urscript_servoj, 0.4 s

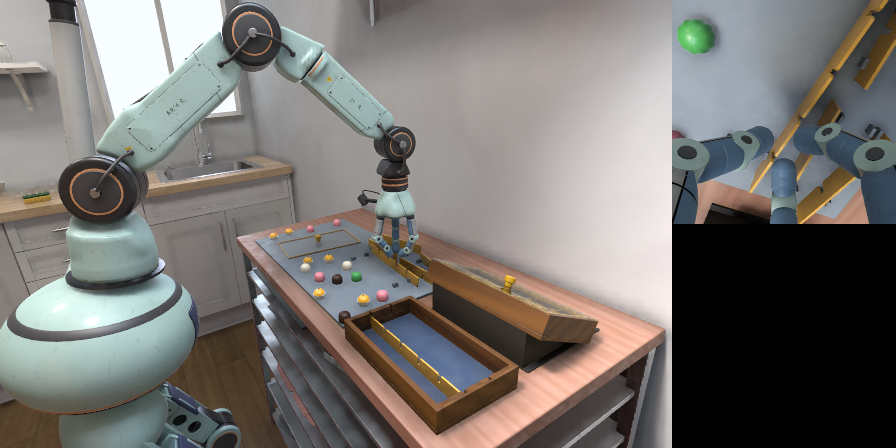R joints 14 38 89 2 46 -8, 524 -134 72, -1 0 -100, 99 -13 -1, 16, tips 0 -17 146, 14 8 146, -14 8 146. Torso joints 279. Base. Camera 28 -789 425, 44 84 -32, 87 -48 -8
servoj([0.2394, 0.6701, 1.5465, 0.0333, 0.8082, -0.1316])
rq_move(226)
set_thumb([0.000, -0.017, 0.146])
set_index([0.014, 0.008, 0.146])
set_middle([-0.014, 0.008, 0.146])
set_torso([0.279])
set_base([0.000, 0.000, 0.0000])

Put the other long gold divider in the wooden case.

servoj([0.1937, 0.7033, 1.5056, 0.0333, 0.8096, -0.0815])
set_middle([-0.013, 0.008, 0.147])
